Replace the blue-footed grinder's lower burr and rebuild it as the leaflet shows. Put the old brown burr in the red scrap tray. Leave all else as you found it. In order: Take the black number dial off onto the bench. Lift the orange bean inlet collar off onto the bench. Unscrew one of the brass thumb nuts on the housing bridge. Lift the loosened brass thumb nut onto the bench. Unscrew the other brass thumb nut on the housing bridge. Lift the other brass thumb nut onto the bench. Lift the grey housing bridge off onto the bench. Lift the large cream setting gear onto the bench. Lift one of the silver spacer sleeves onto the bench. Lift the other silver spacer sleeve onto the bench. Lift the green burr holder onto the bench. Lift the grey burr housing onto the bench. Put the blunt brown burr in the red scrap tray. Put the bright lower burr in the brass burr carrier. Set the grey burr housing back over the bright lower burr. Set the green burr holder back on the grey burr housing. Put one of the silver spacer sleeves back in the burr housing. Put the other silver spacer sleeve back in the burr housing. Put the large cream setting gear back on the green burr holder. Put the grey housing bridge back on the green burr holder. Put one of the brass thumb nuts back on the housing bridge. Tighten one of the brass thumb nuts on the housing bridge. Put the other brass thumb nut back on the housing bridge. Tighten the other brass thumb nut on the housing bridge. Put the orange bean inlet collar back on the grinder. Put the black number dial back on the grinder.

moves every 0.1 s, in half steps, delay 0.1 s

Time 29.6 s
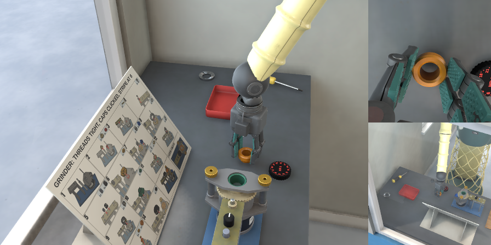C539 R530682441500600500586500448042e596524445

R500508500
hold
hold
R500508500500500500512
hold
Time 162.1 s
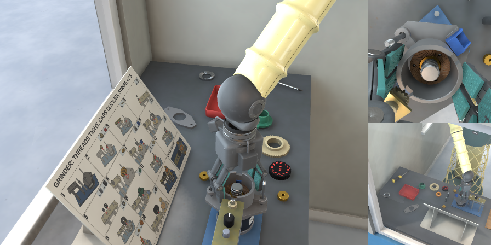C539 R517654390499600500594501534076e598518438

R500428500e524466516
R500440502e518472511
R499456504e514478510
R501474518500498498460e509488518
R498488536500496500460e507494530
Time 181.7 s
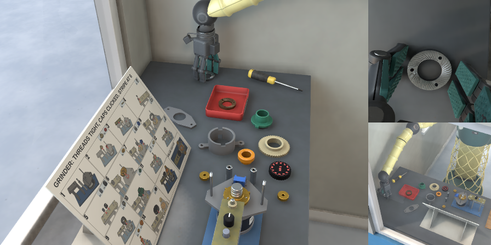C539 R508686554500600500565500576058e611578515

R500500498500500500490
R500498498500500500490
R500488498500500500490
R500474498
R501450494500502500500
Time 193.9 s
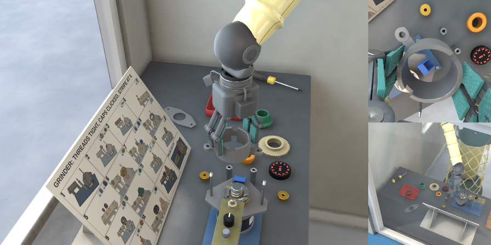C539 R517640405500600500592500538076e604512450

R504492426500508500500e494498448
R502498448e496502465
R502500476500502500500
R501500494
R500498500
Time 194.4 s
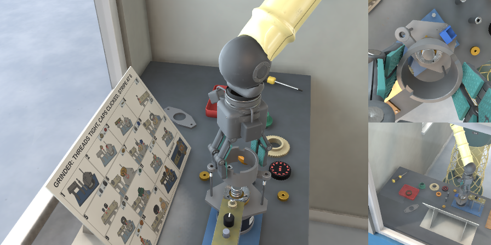C539 R518639390500600500594500534076e602512441

hold
R500500500
R500508498
R498516498498500500500
R498526500
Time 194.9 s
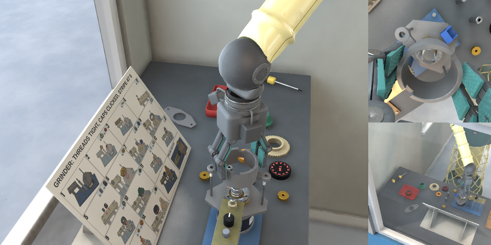C539 R518641390500600500594500534076e602513441

R498534500
R500544498
R500546498e485524495
R500550500e482528497
R500548500e485528495
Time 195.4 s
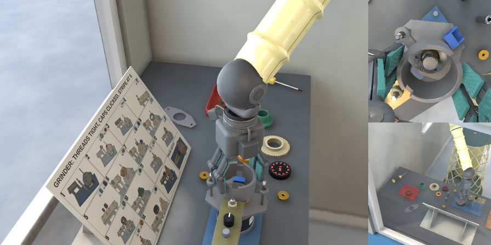C539 R517653390500600499594500534076e597520440

R500542500e487524494
R500532498e491518494
R502520498e494510497
R502512498e496506499
R500504500e498502500
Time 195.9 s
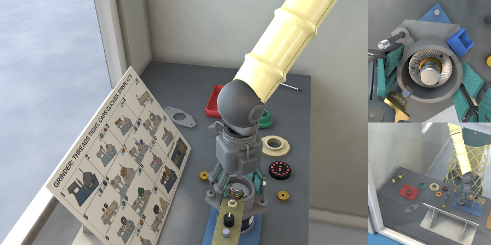C539 R518661390500600499594500534076e595524439

Re500502500
hold
hold
R500504500500500500512
hold
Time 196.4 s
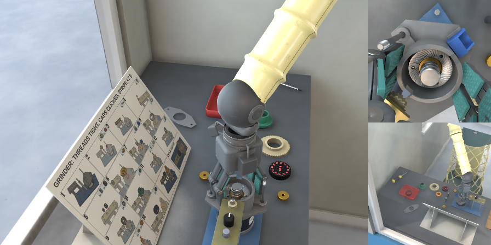C539 R518661390500600499594500534076e595525439

hold
hold
R500494498
R500478498
R500460500
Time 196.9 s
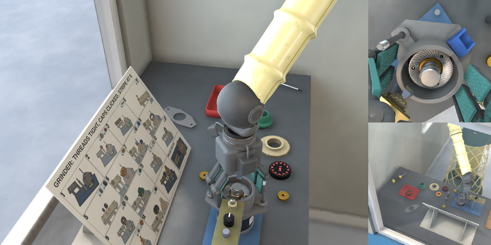C539 R517660390500600499594500534088e595524439

R502442500e519466509
R502432500e522462512
R500440500e519468509
R501456504500500500463e514476510
R505474517500498500500e513482518
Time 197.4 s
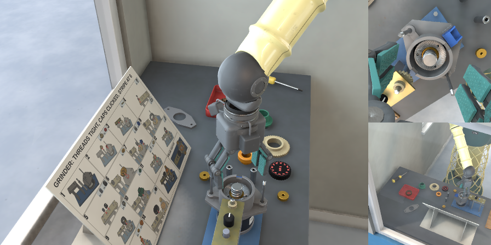C539 R518645390500600499594501534085e600515441

R512490536500496500500e513486531
R520502562500492500500e514488549
R527510583500490500500e516490565
R529516594500488500500e519492572
R531522598500486498500e519496572
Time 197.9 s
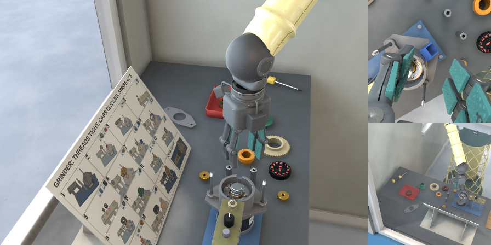C539 R523646408499600499591501541051e605512455

R533526599500486498500e519500572
R533528599500488500500e520502574
R533530599502488500500e521506572
R533532599502488500500
R531534596500488500500
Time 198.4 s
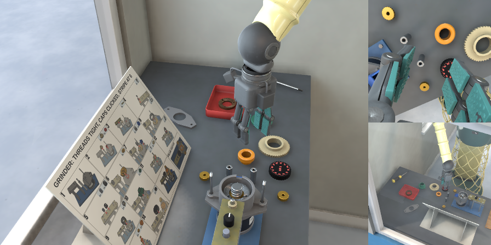C539 R532654435499600499586501552051e610513475

R531534594500486498500e521516570
R529534596500486498500e523520571
R531536596500488500500e524520567
R531536596502488500500e526522565
R531536594502488500500e528524565
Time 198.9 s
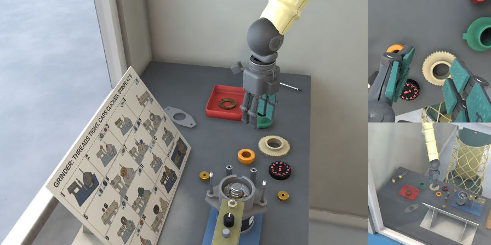C539 R540663461500600499579501562051e617518494

R530534590500488500500e528524563
R527530583500488500500e525522555
R522524566502490500500e521518542
R515516545502494500500
R507506521
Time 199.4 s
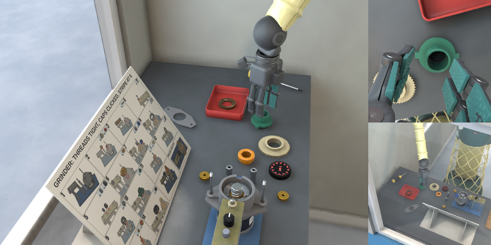C539 R547671481499600499572501569051e624524508

hold
R500498498
hold
R500502498
R502516498
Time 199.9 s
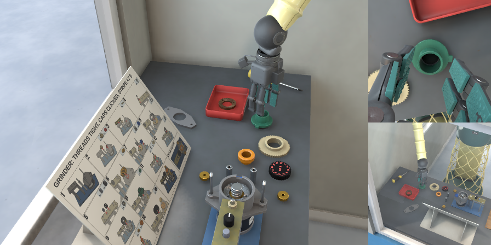C539 R547671482499600500572501569051e624524508

R502532500500500498500
R502540500
R500538500
R500522500
R502510498
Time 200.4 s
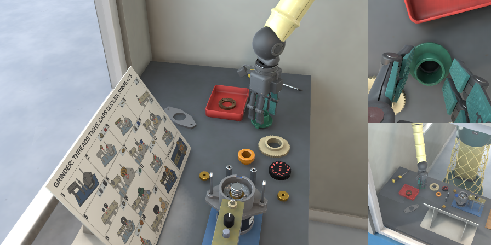C539 R548680482501600500572500569051e620529507

hold
hold
R500498500500500500460
R500498500500500500460
R500498500500500500460
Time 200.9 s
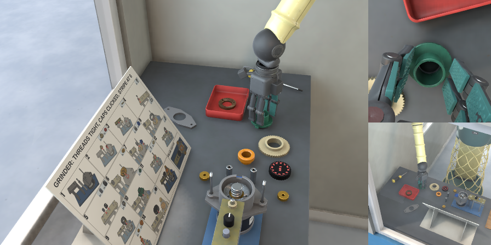C539 R548680482500600500572500569038e619529506

R500500498500500500462
R500498498
R500488498
R498478498e511488506
R494468485500498500500e508484499
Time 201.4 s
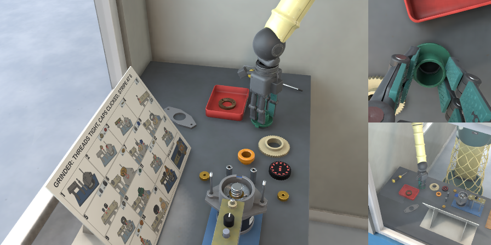C539 R547678482500600500572500569038e620528507

R491460466500496500500e504478488
R483450441502494500500e496472473
R476442423502492500500e490468460
R474442413500492500500e485470453
R471444406498492500500e484474451
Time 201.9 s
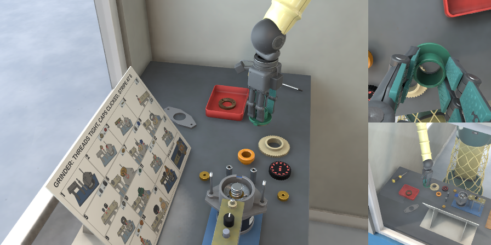C539 R542665466500600500568500573038e619520499

R471450404500490500500e480480450
R469452402500490500500
R469456402500490500500
R467458401500492500500e476490445
R468462399500492500500e476496447
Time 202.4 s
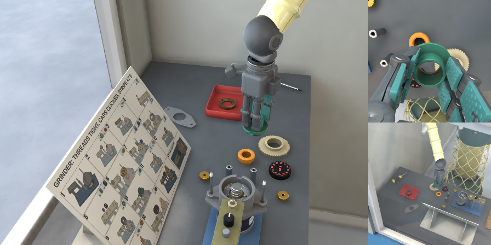C539 R535654442500600500562500578038e614516486

R468466399498492500500
R468470398498490500500
R468472396500490502500e472504437
R469474394500490502500
R468478398500492500500
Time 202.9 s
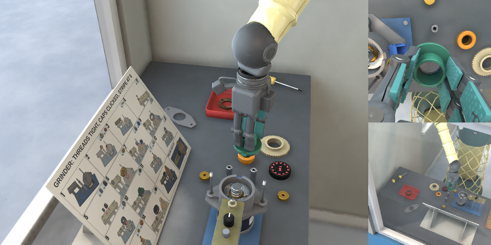C539 R525644412500600500554500584038e605516466

R467484401500492500500e472516435
R470490408500492502500e475520443
R479498432498494502500e481516456
R487506457498496502500e485514469
R495518479e488514484
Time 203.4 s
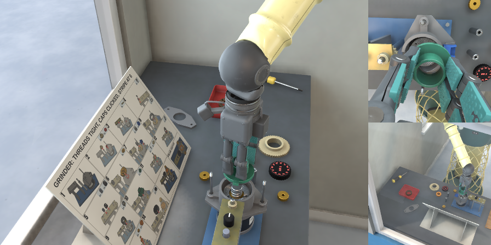C539 R518643392500600500550500587038e600519453

R499528494e489518492
R500520500500500500500
hold
hold
hold
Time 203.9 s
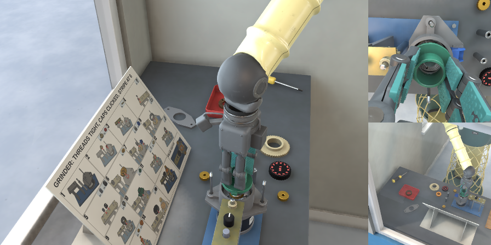C539 R518647390500600500549500587038e598522451

R500508500
R500518500
R500524500
R500522500
R500514500
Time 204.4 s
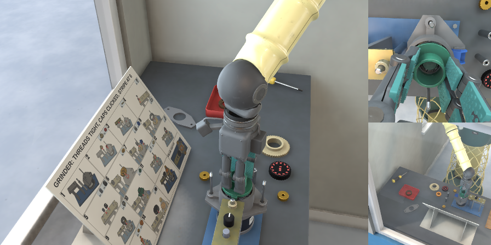C539 R518652390500600500549500587038e596525450

R498504500
hold
R500504498
hold
R502504498
R504504501
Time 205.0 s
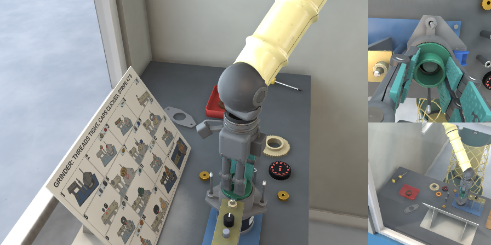C539 R518652390500600499549501587038e596525450

hold
R502506502
hold
R498504500
R500510500
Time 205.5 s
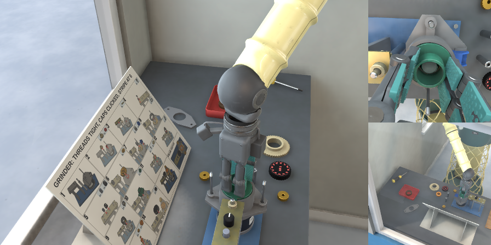C539 R518653390500600500549500587038e596526450

R500510500
hold
hold
R500506500500500500513
hold
hold
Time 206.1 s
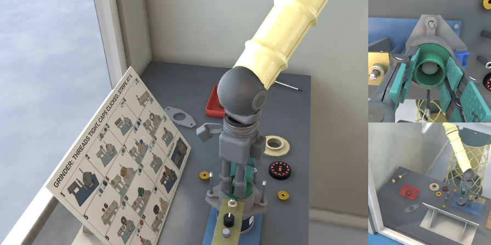C539 R518654390500600500549500587051e595526449

hold
R500490500
R500474500e507488509
R500462500e511482510
R502460500e511480508
